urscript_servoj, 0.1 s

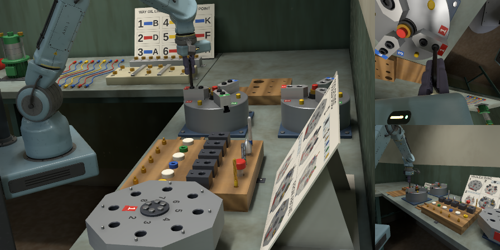R joints 34 24 30 102 -32 67 -106, 526 -97 187, 0 0 -100, -100 3 0, 7. Torso joints 458. Base. Camera -163 -1643 622, 37 86 -35, 90 -42 -9
servoj([0.5934, 0.4184, 0.5183, 1.7855, -0.5599, 1.1724, -1.8460])
rq_move(229)
set_torso([0.458])
set_base([0.000, 0.000, 0.0000])

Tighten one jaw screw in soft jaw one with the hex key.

servoj([0.5280, 0.4091, 0.4338, 1.7802, -0.5176, 1.1651, -1.5166])
rq_move(255)
